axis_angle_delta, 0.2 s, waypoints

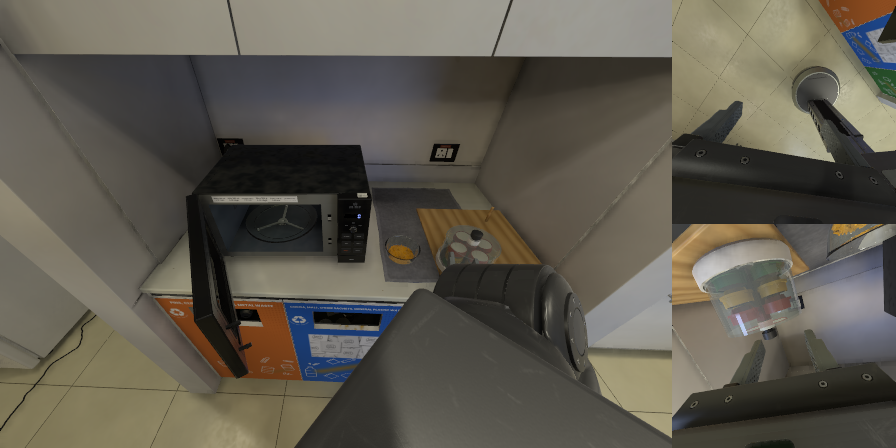R 149 -660 1062, 39 -91 -13, 92 39 7, 56. L 350 331 1320, 0 0 -100, -34 -94 0, 110. Base. Head -48 40. Camera 107 -62 1593, 51 -57 -64, -74 -67 0

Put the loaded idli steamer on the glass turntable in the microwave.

right position: -1.6 -3.9 0.5; rotation: -0.95 0.10 -0.28 7.0
left position: 0.0 -0.1 0.0
base: 0.0 0.0 0.0
head: 0.1 0.0
